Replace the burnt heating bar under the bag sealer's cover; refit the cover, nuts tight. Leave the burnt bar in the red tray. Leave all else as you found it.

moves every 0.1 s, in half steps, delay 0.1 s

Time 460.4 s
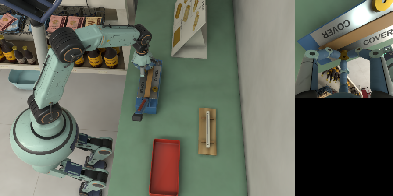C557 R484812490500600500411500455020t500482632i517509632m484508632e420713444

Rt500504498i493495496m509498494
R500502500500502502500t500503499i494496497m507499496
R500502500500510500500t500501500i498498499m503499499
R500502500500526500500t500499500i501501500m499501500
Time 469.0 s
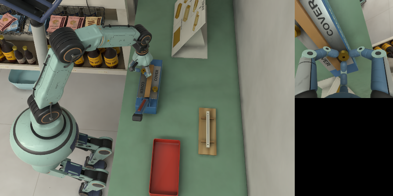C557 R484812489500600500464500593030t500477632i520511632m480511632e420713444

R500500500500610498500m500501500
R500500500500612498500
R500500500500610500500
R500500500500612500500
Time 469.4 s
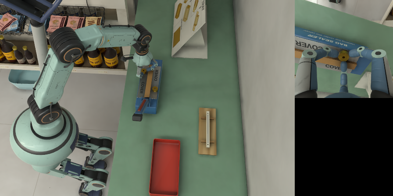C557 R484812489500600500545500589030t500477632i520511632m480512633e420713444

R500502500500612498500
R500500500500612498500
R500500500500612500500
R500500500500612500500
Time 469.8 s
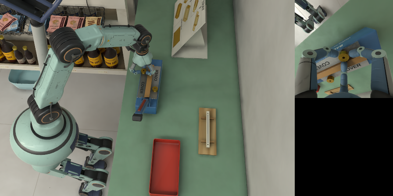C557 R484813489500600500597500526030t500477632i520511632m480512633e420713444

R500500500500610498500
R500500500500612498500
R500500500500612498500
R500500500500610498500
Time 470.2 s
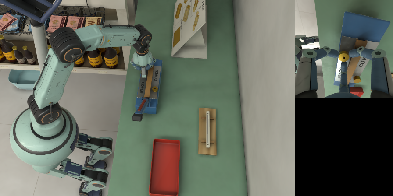C557 R484813490500600500584500445030t500477632i520511632m480512633e420713444

R500500500500612498500
R500500500500612500500
R500500500500610500500
R500502500500610498500
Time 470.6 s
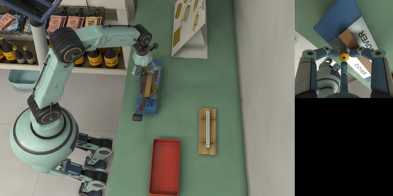C557 R484813490500600500515500401030t500477632i520511632m480512633e420713444

R500500500500610498500
R498500500500604498500
R500500500500564500500
R500500500500522500500
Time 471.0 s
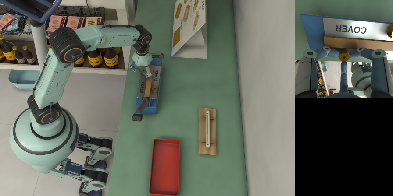C557 R484813489500600500438500421030t500477632i520511632m480512633e420713444

Rt500499501
hold
Rt500505500i496498500m504497500
Rt500505500
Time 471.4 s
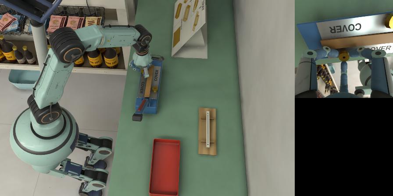C557 R484813489500600500431500428030t500477633i520511632m480512633e420713444

R500500500500496500500t500505500i496498500m504497500
R500500500500490500500t500504500i500501500m504497500
R500500502500478500500t500500499i498499498m503499498
R500500502500444500500t500502497i494496496m506497496
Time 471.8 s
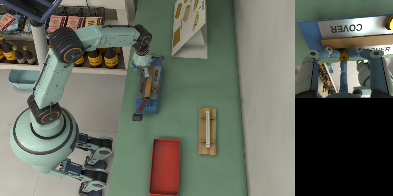C557 R484813489500600500435500424023t500482633i518511633m483509633e420713444

R500500500500408502500t500503497i493495496m506497495
R500500500500392502500i493494496
R502500500500388500500i493494496m507497496
R500500502500388500500t500504498i492494495
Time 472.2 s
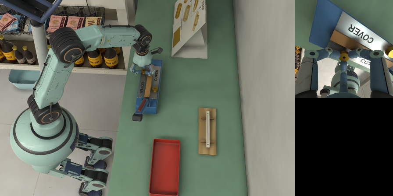C557 R484813489500600500497500400021t500482632i517511632m484509632e420713444

R500500502500388502500m508497495
R500500502500388502500i493493495
R500500502500388502500
R500500502500388500500
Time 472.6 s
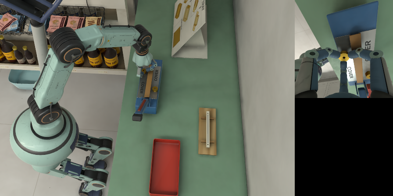C557 R484813489500600500572500430021t500482632i516510632m484509632e420713444

R500500502500388500500t500504497
R500500502500390502500
R500500502500388502500
R500500502500388502500
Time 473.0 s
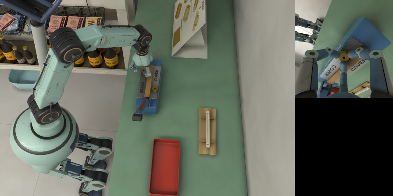C557 R484813489500600500600500507021t500481632i516510632m484508632e420713444

R500500502500388500500
R500500502500388500500
R498498502500388502500
R498498502498390502500
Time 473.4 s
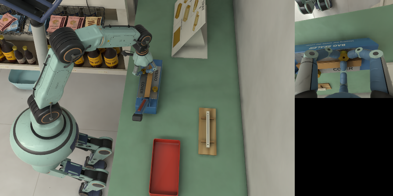C557 R484813489500600500561500579021t500481632i516509632m484508632e420713444

R500500502500388500500
R498500500500388500500
R498500500500390502500
R500500500500388502500
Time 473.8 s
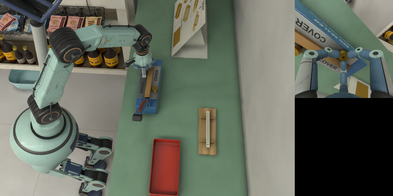C557 R484813490500600500483500599021t500481632i516509632m484508631e420713444

R500500500500388500500
R500500500500388500500
R500498500500388500500
R500498500500388500500
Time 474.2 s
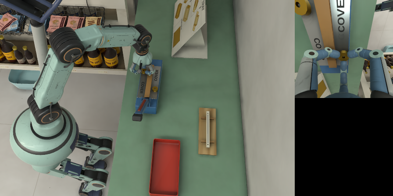C557 R484812490500600500415500553021t500481632i517509632m485508631e420713444

R500500500500390500500
R502500500500390502500
R502500500500396502500t500506497i493494495m507498496
R502500500500434500500
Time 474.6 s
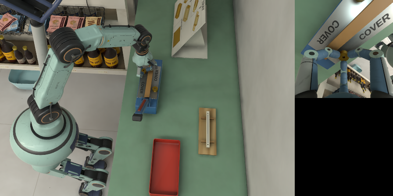C557 R484812489499600500403500474021t500481631i517509632m485509631e420713444

hold
R500500502500496500500
hold
hold
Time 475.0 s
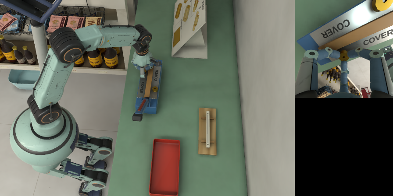C557 R484812489500600500411500455021t500481631i517509632m485509631e420713444

R502500500500504500500t500504498i494495496m505497498
R502500500500512500500t500501499i498498499m502499499
R500500500500548500500t500499500i501500500m499500500
R500500500500586498500t500496500i503502500m497501500
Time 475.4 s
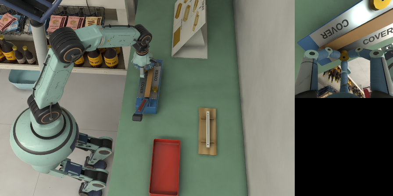C557 R484812490500600500407500462022t500481631i518509632m485510632e420713444

R500500500498602498500m497501500
R500500500500604500500
R500502500500604500500m498501500
R500502500500604500500m498501500
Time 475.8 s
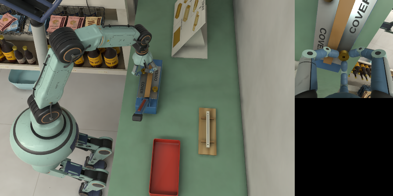C557 R484812490500600500406500535028t500478631i520511632m482511632e420713444

R500500502500606500500t500499501
R500500500500606500500m498500501
R500500500500606498500
R500500500500604498500i500501501
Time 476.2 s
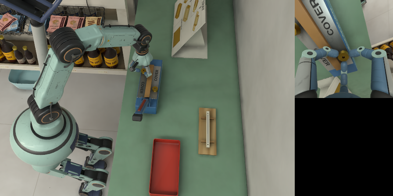C557 R484813490500600500460500592030t500477632i520511632m480512632e420713444

R500500500500604500500
R500500500500604500500
R500500500500606500500
R500500500500606498500
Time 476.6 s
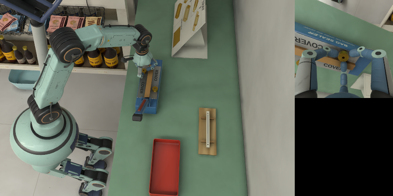C557 R484812490500600500537500593031t500477632i521512633m480511633e420713444

R500502500500606498500
R500500500500604500500
R500500500500606500500
R500500500500604498500
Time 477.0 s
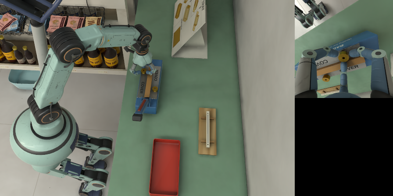C557 R484812490500600500592500539031t500477632i520512633m480511633e420713444

R500500500500604498500
R500500500500604500500
R500500500500606500500
R500500500500606498500
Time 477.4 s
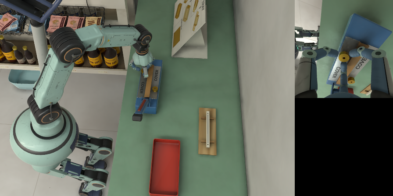C557 R484813490499600500593500463031t500477632i520512633m480511633e420713444

R500500500500606498500
R500500500500606498500
R500502500500606498500
R500500500500604498500
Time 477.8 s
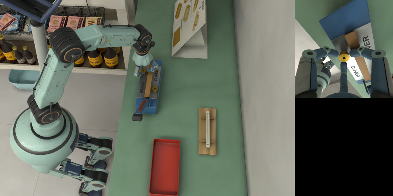C557 R484813490500600500538500408031t500477632i520512633m480511633e420713444

R500500500500606500500
R500500500500606500500
R500500500500604498500
R500500500500596498500
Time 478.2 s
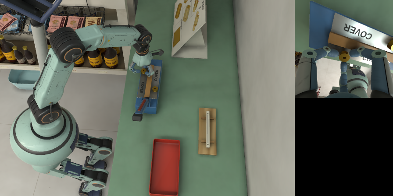C557 R484813490500600500460500408031t500477632i520512633m480511633e420713444

R500500500500560500500
R500500500500524500500
hold
hold
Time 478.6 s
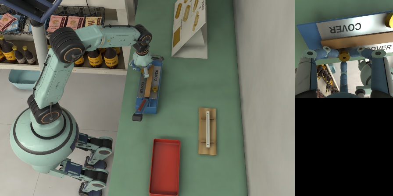C557 R484813490500600500430500429031t500477632i520512633m480511633e420713444

R500500500500498500500t500505500i495497500m504498500
R500502498500496500500
R500502498500488500500m504498500
R500500500500474500500t500499500i500500499m504498500
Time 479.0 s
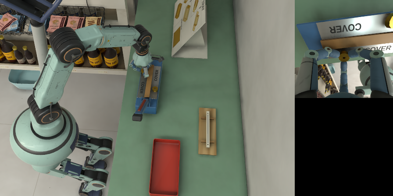C557 R484813489500600500431500427024t500480633i517510633m483510633e420713444

R500500500500440500500t500500499i497498498m502499499
R500500500500408502500t500503498i494496496m505498496
R502500500500394502500t500505497i491494494m508496494
R502500502500390500500t500506497i490493494m509496494
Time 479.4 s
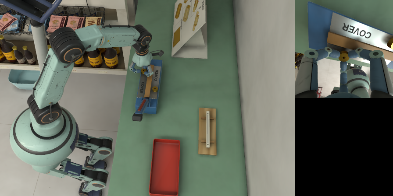C557 R484813489500600500476500403022t500481632i516510633m483509632e420713444

R502498502500386500500
R500498502500388502500
R500498502500390502500i492493494
R500498502500388502500
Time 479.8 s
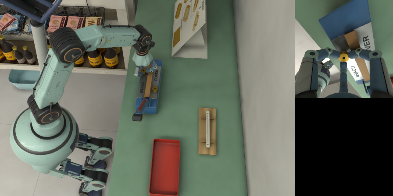C557 R484813489500600500556500417021t500482632i515510632m483508632e420713444

R500498502500388502500
R500498502500386502500
R500498502500386502500
R500498502500388500500
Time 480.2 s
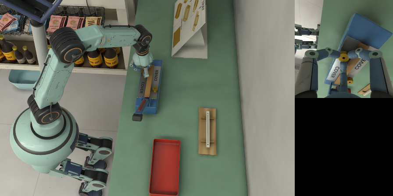C557 R484813489500600500599500487021t500482632i515510632m483508632e420713444

R500498502500390500500
R500498502500388502500
R500498502500388502500
R498498502500388502500
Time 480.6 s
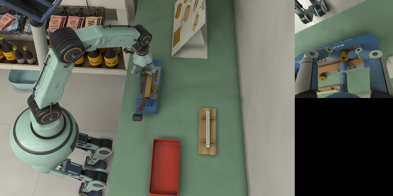C557 R484813489500600500576500565021t500481632i515510632m483508632e420713444

R498498500500388502500
R500498500500388500500
R500498500500388500500
R500498500500388500500
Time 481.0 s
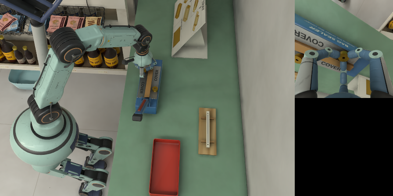C557 R484813490500600500514500599021t500481632i515510632m484508632e420713444

R500498500500388500500
R500498500498390500500
R500498500498388500500
R500498500500388502500
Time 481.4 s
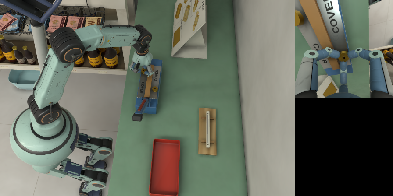C557 R484813490500600500428500570021t500481632i516510633m484508632e420713444

R500498500500386502500
R500498500500388500500
R500498500500390500500
R502498500500398502500m508497496
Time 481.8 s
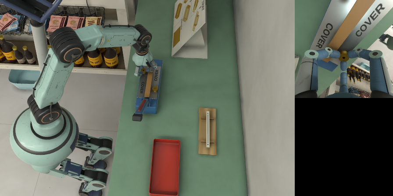C557 R484813489500600500400500492021t500481632i516510633m484508632e420713444

R502498500500436502500
R502498500502476500500
hold
R500498500500500500500
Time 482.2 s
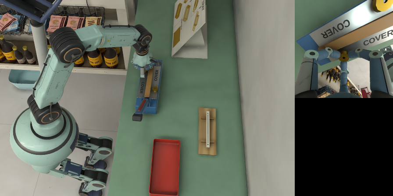C557 R484813489500600500411500454021t500482632i516510633m484509632e420713444

Rt500503498i493495495m506497497
R502498500500506500500t500501499i497498498m502499499
R502498500500520500500t500499500i501501500m499501500
R500500500500556500500t500497500i503502500m497502500
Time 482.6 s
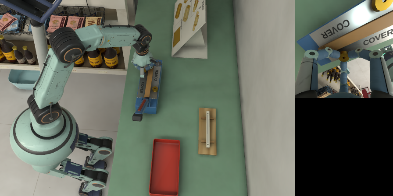C557 R484812489500600500410500457022t500481632i516510633m483509633e420713444

R500500500500592498500t500496500i503502500
R500500500500608498500
R500500500500610500500t500499500i502501500m498501500
R500500500500610500500i501500500
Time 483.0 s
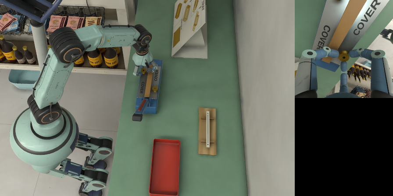C557 R484812489500600500403500523029t500477632i519512633m481511633e420713444

R500500500500612500500t500500501
R500500500500612500500t500499501
R500502500500612500500
R500502500500610498500
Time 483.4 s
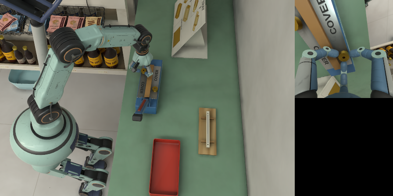C557 R484812489500600500452500588030t500477633i520512633m480512633e420713444

R500500500500610498500
R500500500500612500500
R500500500500612500500
R500500500500610500500
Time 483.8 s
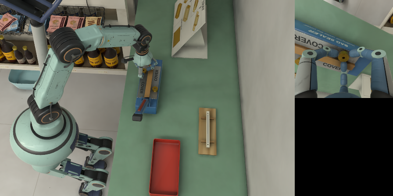C557 R484813489500600500533500594031t500477633i520512633m480512633e420713444

R500500500500612498500
R500500500500612498500
R500500500500610500500
R500500500500612500500
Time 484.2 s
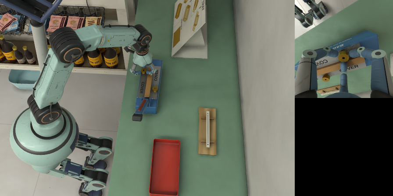C557 R484813490500600500592500539031t500477633i520512633m480512633e420713444

R500500500500612498500
R500500500500612498500
R500500500500604500500
R500500500500564500500
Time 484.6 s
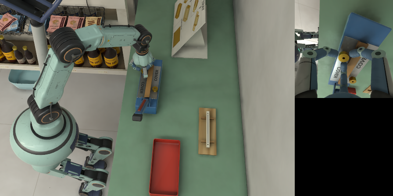C557 R484813489500600500591500458031t500477633i520512633m480512633e420713444

R500500500500522500500
hold
hold
R498502500t500505500i496497500m505497500
R498502500500496500500
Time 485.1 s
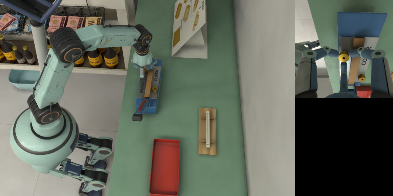C557 R484813490499600500581500441031t500477633i520512633m480512633e420713444

R500500500500492500500t500505500i496497500
R500500500500482500500t500504500i495497500m501500500
R500500500500446500500t500501498i497498497m504498497
R500500500500410500500t500503497i494496495m508496495
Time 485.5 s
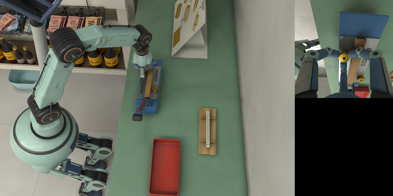C557 R484813489500600500585500447023t500481633i516510634m483509633e420713444

R500500500500394500500t500504496i492495494m510495494
R500498500500390502500t500505496i492494494m510496494
R500498500500388502500t500505497
R500498500500390502500
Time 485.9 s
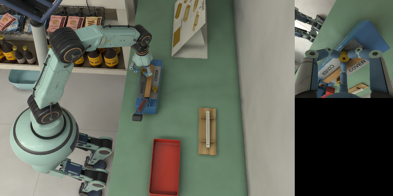C557 R484813489500600500598500518021t500481632i516510632m483508632e420713444

R500498500500392500500i492495495
R500498502500390500500
R498498502500388502500
R498498502500390502500
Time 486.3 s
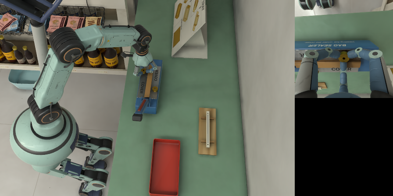C557 R484813489500600500554500584021t500481632i516509632m483508632e420713444

R500498500500390502500
R498498500500390502500
R498498500500390500500
R498498500500390500500
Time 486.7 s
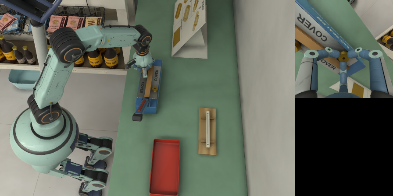C557 R484813489500600500474500597021t500481632i516509632m483508632e420713444

R498498502500392500500
R498498502500390502500
R500498500498388502500
R500500500500390500500
